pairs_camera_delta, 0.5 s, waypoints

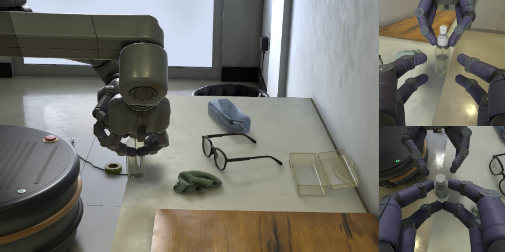R -106 31 1255, -12 43 89, 99 -4 15, 21, tips 22 -21 176, 22 20 176, -22 8 172, -22 -8 172. L -125 19 1336, 22 62 -75, -97 7 -23, 54, tips 22 36 176, 22 -37 176, -22 -37 176, -22 37 176. Camera 585, 1 -93 -37

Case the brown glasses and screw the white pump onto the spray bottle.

R: position x=+2 y=+1 z=+0 rotation rx=-3.0 ry=-4.9 rz=-2.5 grip=+18 thumb thumb_x=+0 thumb_y=-9 thumb_z=+0 index index_x=+0 index_y=+9 index_z=+0 middle middle_x=+0 middle_y=+18 middle_z=+3 ring ring_x=+0 ring_y=-18 ring_z=+3 | L: position x=+0 y=+0 z=+0 grip=+1 thumb thumb_x=+0 thumb_y=+0 thumb_z=+0 index index_x=+0 index_y=+0 index_z=+0 middle middle_x=+0 middle_y=+0 middle_z=+0 ring ring_x=+0 ring_y=+0 ring_z=+0
